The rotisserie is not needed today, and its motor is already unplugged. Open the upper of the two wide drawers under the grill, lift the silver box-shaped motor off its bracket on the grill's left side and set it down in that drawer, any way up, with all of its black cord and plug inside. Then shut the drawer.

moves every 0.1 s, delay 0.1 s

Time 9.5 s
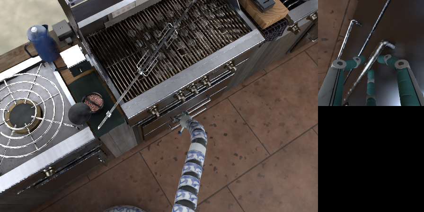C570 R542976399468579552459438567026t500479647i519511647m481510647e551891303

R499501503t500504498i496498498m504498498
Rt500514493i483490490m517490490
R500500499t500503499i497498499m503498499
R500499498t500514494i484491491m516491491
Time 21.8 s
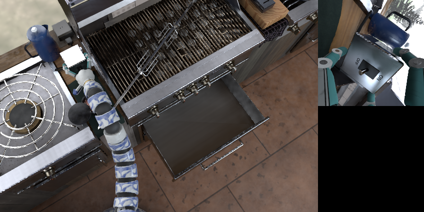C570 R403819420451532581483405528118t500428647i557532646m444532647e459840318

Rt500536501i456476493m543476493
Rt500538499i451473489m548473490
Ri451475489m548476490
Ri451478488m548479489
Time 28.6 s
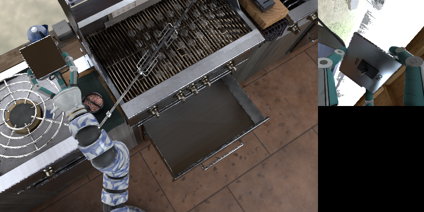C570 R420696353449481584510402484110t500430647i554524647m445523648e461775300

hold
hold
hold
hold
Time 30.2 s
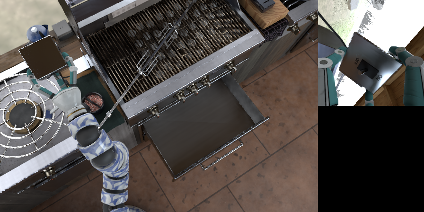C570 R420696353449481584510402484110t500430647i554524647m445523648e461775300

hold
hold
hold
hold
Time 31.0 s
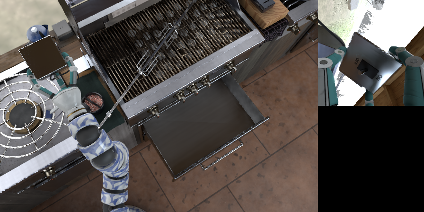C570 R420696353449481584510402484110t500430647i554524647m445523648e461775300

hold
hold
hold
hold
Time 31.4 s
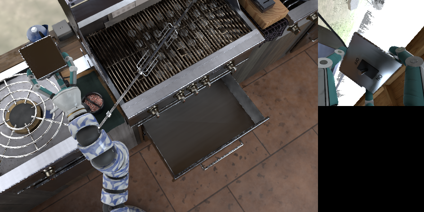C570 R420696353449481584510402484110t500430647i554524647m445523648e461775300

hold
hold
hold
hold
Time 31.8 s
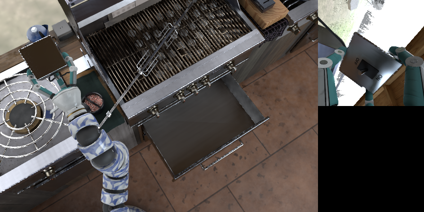C570 R420696353449481584510402484110t500430647i554524647m445523648e461775300

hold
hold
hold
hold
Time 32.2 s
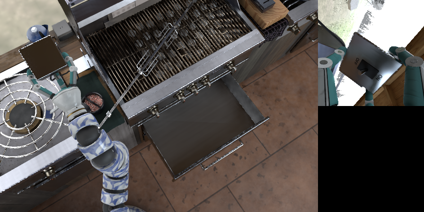C570 R420696353449481584510402484110t500430647i554524647m445523648e461775300

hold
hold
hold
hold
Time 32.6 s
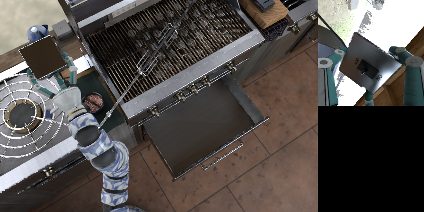C570 R420696353449481584510402484110t500430647i554524647m445523648e461775300

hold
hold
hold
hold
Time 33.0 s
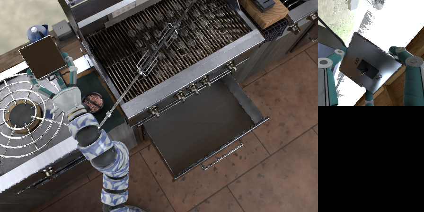C570 R420696353449481584510402484110t500430647i554524647m445523648e461775300

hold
R503497498
R508497498502501501500
R515497498502503501500
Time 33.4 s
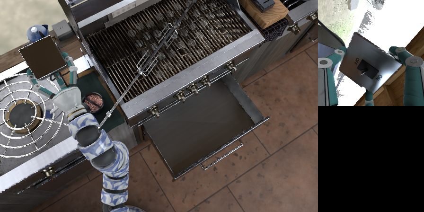C570 R420696353449481584510402484110t500430647i554524647m445523648e462775300

R521498497503505501500
R527498497503506501500
R534499496503508501500
R542499496504509501500
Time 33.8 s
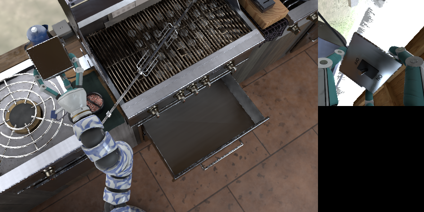C570 R427697353454480586509402482110t500430647i554524647m445523648e469776300

R549500495504511501500
R556501495504512501500
R562502496504514501500e559510490
R567504496504514501500e566510487
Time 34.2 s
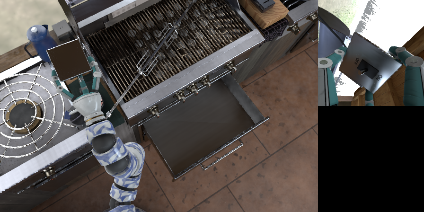C570 R443698352465477591507403478110t500430647i554524647m445523648e484777299

R569505496504515501500
R570508497504515501500
R570510498503515501500
R569513500503515501500
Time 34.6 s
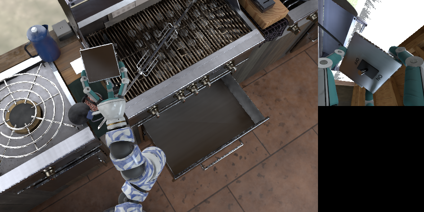C570 R466700351480474595504403475110t500430647i554524647m445523648e506779293

R568515501502514500500
R566519503501514500500
R566522504501513500500
R564525505500513501500
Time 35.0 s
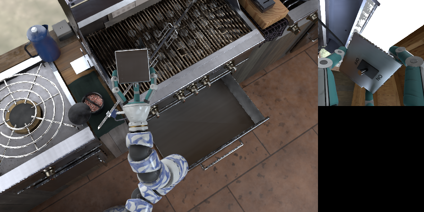C570 R489707351496474596500404474110t500430647i554524647m445523648e527783285

R563527507500512501500
R557528508499511500500e546520490
R551529509499509500500e539524502
R548531510498509500500e533528506
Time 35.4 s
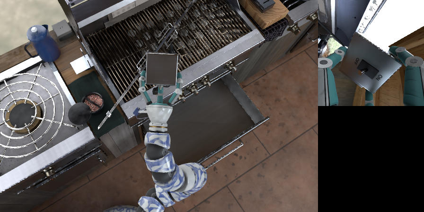C570 R510717354509476597497403476110t500430647i554524647m445523648e542788280

R549534511498509501500
R551538513497509501500
R552543515496509501500e529535492
R550545515496508501500e527538493
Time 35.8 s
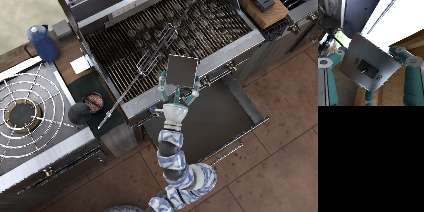C570 R526729357519480596496402480110t500430647i554524647m445523648e552797279

R548547515496508501500e523542496
R546549516496508501500e520543494
R544550516496507502500e519543491
R542551516496507502500e517541487
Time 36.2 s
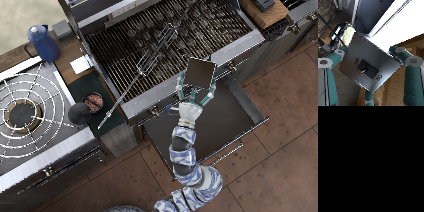C570 R543745363528486595496401486110t500430647i554524648m445523648e559809277

R541553516496506502500
R540553516495506501500e511542495
R540555516495506501500e508546500
R539555515495506501500
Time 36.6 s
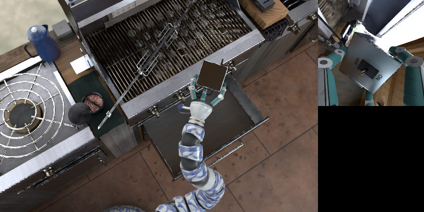C570 R557764368534492594498400493110t500430647i554524648m445523648e563822275

R537555515496506502500
R536557516496506502500
R535557516496506502500
R534558516495505502500
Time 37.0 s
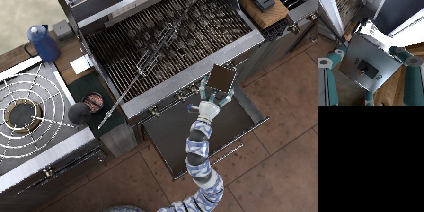C570 R570783373540499591500400499110t500430647i554524648m445523648e565835274

R532558516495505502500
R531557516496505502500
R531560517496505502500
R530561517496504502500
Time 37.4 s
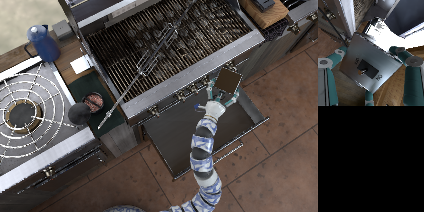C570 R581803379545507589504400506110t500430647i554524648m445523648e565847273

R528559517496504502500
R527561517495504502500
R526562516495504502500
R523559516496504502500
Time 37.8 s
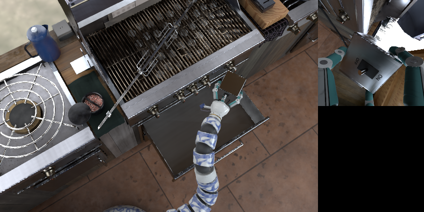C570 R591824385549514586507401512110t500430647i554524648m445523648e563858274

R522560515496504502500
R520558514496503502500
R517554513496503502500
R515547511497503502500
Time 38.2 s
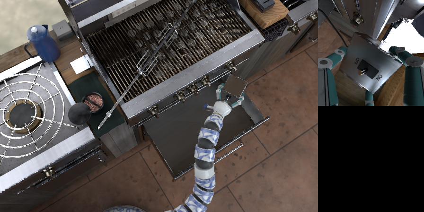C570 R599845390552520583511402517110t500430647i554524648m445523648e560868276

R512540510498502501500
R510533508498502501500
R507525506
R504518504500501500500
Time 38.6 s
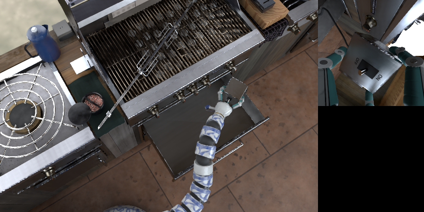C570 R604860393553525581514403521110t500430647i554524648m445523648e558873278

R503513503500501500500
R501507502
R500501500
R499497499
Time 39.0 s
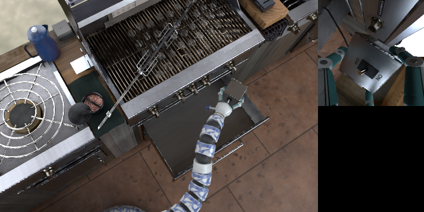C570 R605866395553527580515404523110t500430647i554524648m445523648e557875279

hold
hold
hold
hold
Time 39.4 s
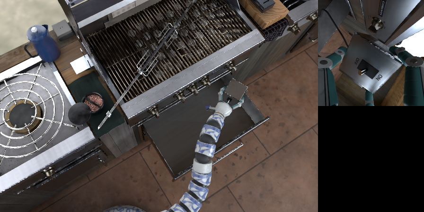C570 R605866395554527580515404523110t500430647i554524648m445523648e557875279

R498495499502500499500
R498494499
hold
R498494499
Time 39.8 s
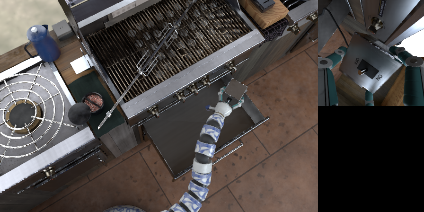C570 R605866395554527580515404522110t500430647i554524648m445523648e557875279

R498495499502500498500
hold
hold
R499496499502500499500
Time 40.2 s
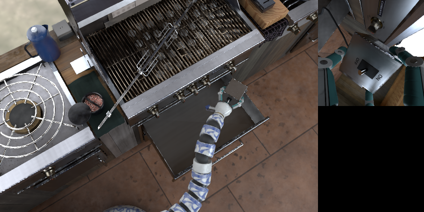C570 R605865395554526580514404522110t500430647i554524648m445523648e557876279

hold
hold
R497503499501501500500
R496513499500502500500
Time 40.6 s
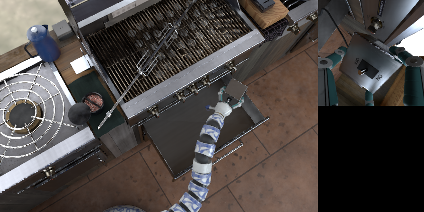C570 R605865395554526580515403522110t500430647i554524648m445523648e557876279

R494531499499503501500
R493546499498504502500
R492559500497505503500
R491565500497506503500
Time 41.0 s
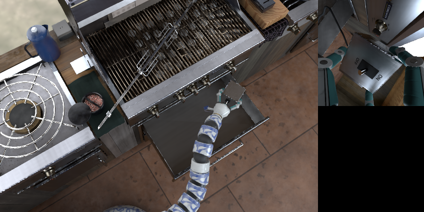C570 R604876395556530578518404524110t500430647i554524648m445523648e553882280

R491569500496506503500
R491570500496506503500
R491569500496507503500
R489568500496507504500
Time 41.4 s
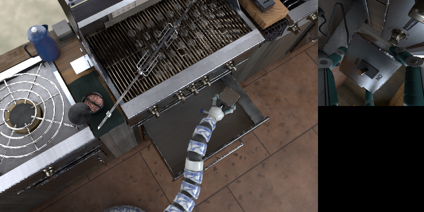C570 R602900395559536572524407527110t500430647i554524648m445523648e545893282

R490569500496507504500
R490569500496506504500
R490569500496506504500
R490569499495506503500
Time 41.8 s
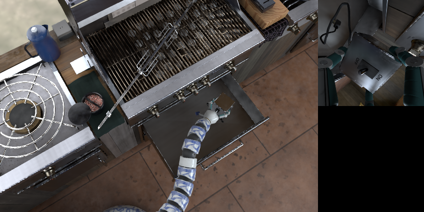C570 R600924396562543565531410530110t500430647i554524648m445523648e537901286

R488568499496506503500
R488567496496506503500
R484564491497505503500e476512511
R479558487
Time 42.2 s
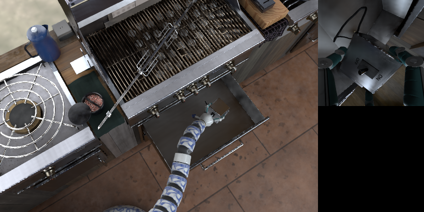C570 R597947395564549559537413533109t500431647i554524648m445523648e529906291

R477551482
R478544480
R480535482
R485526486
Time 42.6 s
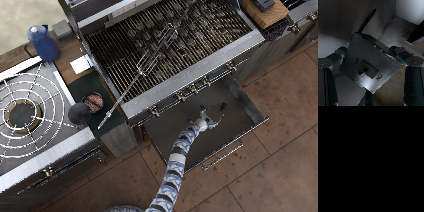C570 R590965390564551557539414533109t500431647i554524648m445523648e523913288

R490518491
R494513494500500499500
R496508497
R497506497
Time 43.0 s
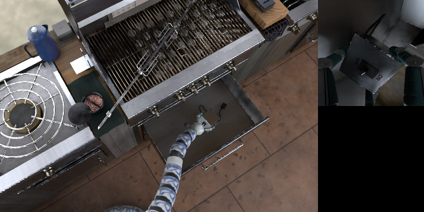C570 R587972388565550557538414533109t500432647i554525647m445524648e521916287

hold
Rt500532499i452479488m548479489
R500501499
hold
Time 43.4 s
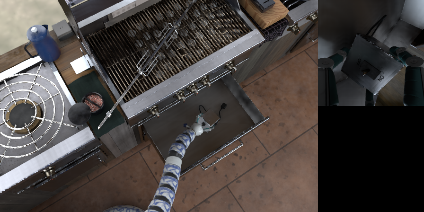C570 R586973388565549557537413533107t500436648i554525647m445524648e520917287

hold
Ri451479488m549480489
R501502500498500502500t500515501i474489498m526489498
R501503500t500499500i500500501m500500501
R501503500t500497500i502501500m498501500
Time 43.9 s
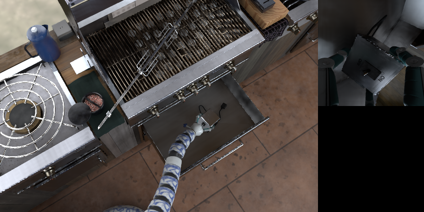C570 R586974388565550557538414533107t500436648i556525647m445524648e520916288

R501503500t500495500i502502501m496503501
R500500500t500490499i507508500m491508500
R498498499t500494499i509510499m489511499
R495498497i506509499m493510498
